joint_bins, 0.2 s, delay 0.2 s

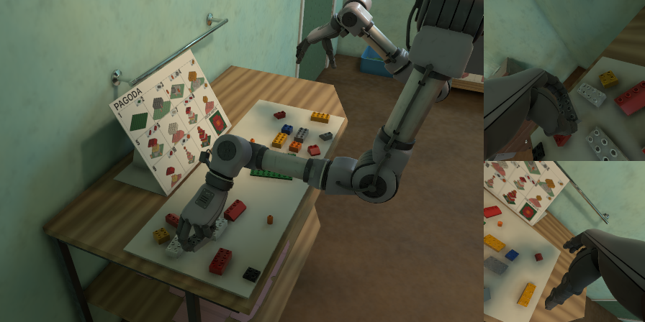R joints -6 6 135 0 -91 0, 401 -303 993, 1 -10 -100, 100 1 1, 96, tips 15 -12 123, 26 105 124, 5 106 125, -16 106 122, -40 102 103. L joints 5 6 85 -29 -80 76, 452 414 830, 0 0 -100, -28 -96 0, 58, tips 14 -10 124, 24 -83 126, 5 -83 125, -12 -41 58, -27 -38 54. Torso joints 534. Base. Camera 51 1034 1583, 34 -73 -59, -91 -42 0

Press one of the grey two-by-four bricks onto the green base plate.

128 128 128 128 128 128 255 128 128 128 128 128 128 128 128 128 128 128 128 128 128 128 116 141 145 167 149 71 113 128 128 128 128 128 128 128 128 128 128 128 128 128 128 128 128 128 128 128
